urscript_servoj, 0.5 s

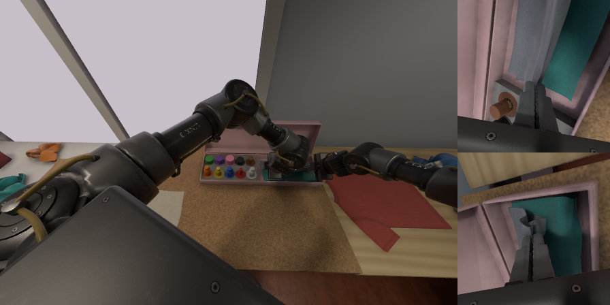R joints 87 13 -118 71 -34 -10 -149, 706 -80 871, 47 26 -84, -74 -41 -54, 2. L joints 92 -4 -126 83 -69 -23 119, 608 98 870, 48 26 -84, -74 -41 -54, 2. Torso joints 766. Base. Head 30 47. Camera 119 40 1462, 59 34 -73, 50 -87 0
servoj([1.5252, 0.2251, -2.0636, 1.2368, -0.5920, -0.1817, -2.6079]) # right
rq_move(250) # right
servoj([1.6140, -0.0622, -2.1932, 1.4432, -1.2129, -0.3946, 2.0716]) # left
rq_move(250) # left
set_torso([0.766])
set_base([0.000, 0.000, 0.0000])
set_head([0.5246, 0.8193])

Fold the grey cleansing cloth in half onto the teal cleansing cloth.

servoj([1.5800, 0.1702, -2.0417, 1.1408, -0.6559, -0.0864, -2.6036]) # right
rq_move(255) # right
servoj([1.6811, -0.0147, -2.1580, 1.4336, -1.2168, -0.3345, 1.9923]) # left
rq_move(255) # left
set_base([0.000, 0.000, -0.0004])
set_head([0.5235, 0.8213])
